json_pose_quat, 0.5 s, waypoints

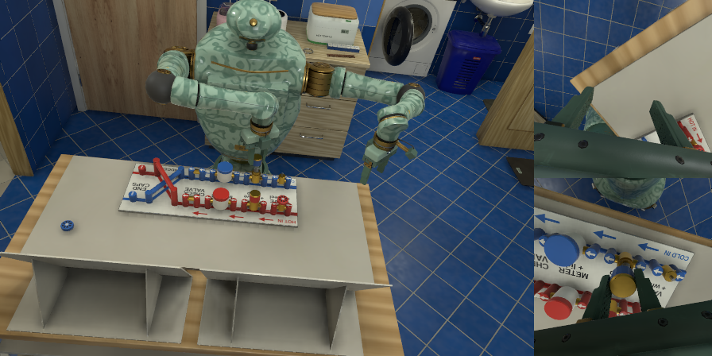R 363 54 135, -1 -1 -100, -48 87 0, 32. L 422 416 173, 0 1 -100, 71 -71 -1, 79. Base. Camera 1419 24 1045, -73 5 -68, -3 99 11
{"right": {"position": [0.363, 0.054, 0.135], "rotation": [0.004, 0.250, -0.968, 0.003], "gripper": 0.032}, "left": {"position": [0.422, 0.416, 0.173], "rotation": [0.004, -0.924, -0.383, -0.001], "gripper": 0.079}, "base": [0.000, 0.000, 0.000]}

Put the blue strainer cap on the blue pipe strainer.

{"right": {"position": [0.363, 0.057, 0.127], "rotation": [0.003, 0.255, -0.967, 0.000], "gripper": 0.020}}
